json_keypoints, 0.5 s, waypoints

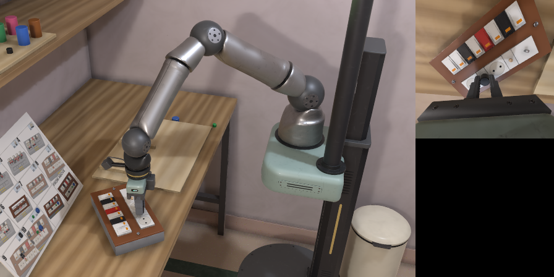R 455 411 70, 0 0 -100, 18 -98 0, 20. Base. Camera 23 1431 996, 19 -83 -53, -97 -24 2
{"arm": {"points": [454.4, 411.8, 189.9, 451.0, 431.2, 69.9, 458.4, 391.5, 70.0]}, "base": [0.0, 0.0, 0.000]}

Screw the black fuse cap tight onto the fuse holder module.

{"arm": {"points": [454.2, 412.4, 187.9, 460.8, 420.4, 67.9, 448.0, 405.0, 67.9]}}
